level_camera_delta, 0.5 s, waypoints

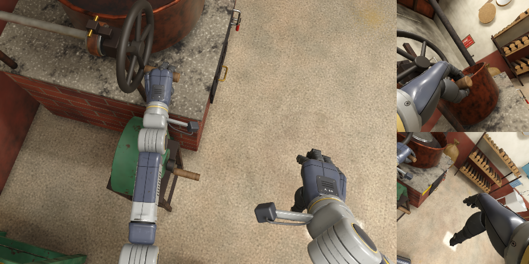R 209 665 90, 0 100 0, 26 0 97, 96, tips 15 -12 123, 21 106 124, 4 106 125, -13 107 122, -28 104 102. L -71 887 456, 10 67 74, 0 74 -67, 0, tips 15 -32 124, 24 -48 123, 6 -44 121, -11 -43 54, -22 -42 51. Camera 1906, 1 96 29, 100 -1 0

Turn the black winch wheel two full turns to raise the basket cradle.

R500500501500500500500 L501494495498502498558t500533499i502469502m500461504r500502510l500501503
